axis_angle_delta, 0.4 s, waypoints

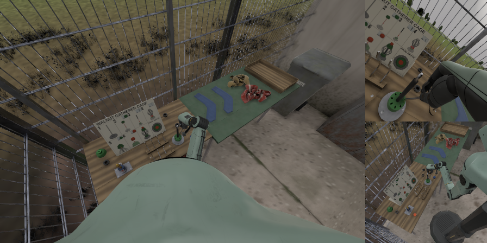R 607 -61 162, 11 6 -99, 89 43 12, 0, tips 20 45 148, 24 62 150, 8 54 76, -14 51 67. Base. Camera 101 -7 979, 55 -6 -83, -10 -99 0

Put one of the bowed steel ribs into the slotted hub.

position: 0.5 0.1 -0.3; rotation: -0.84 0.09 -0.53 2.6; gripper: 0.0; thumb: 0.3 1.6 -0.5; index: 0.2 -1.4 -0.6; middle: 0.0 -0.1 0.1; ring: 0.0 -0.1 0.1
base: 0.0 0.0 0.0
